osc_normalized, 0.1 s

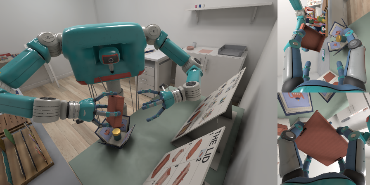R 411 -43 191, -17 90 -39, -37 31 88, 114, tips 0 -64 123, 48 0 124, 0 64 123, -50 0 123. L 403 98 167, -17 -96 -23, -81 27 -52, 115, tips 0 66 125, 62 0 126, 0 -63 126, -63 0 126. Base. Camera 829 -44 508, -82 23 -52, 30 95 -5

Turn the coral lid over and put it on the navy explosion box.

[-0.006, -0.083, -0.043, -0.144, -0.127, 0.072, -0.58, 0.000, 0.000, 0.000, 0.000, 0.000, 0.000, 0.000, 0.000, 0.000, 0.000, 0.000, 0.000, -0.027, 0.013, -0.052, 0.055, -0.195, -0.087, -0.88, 0.000, -0.021, 0.005, -0.032, 0.000, 0.008, 0.000, 0.034, 0.007, 0.033, 0.000, 0.007, 0.000, 0.000, 0.000]
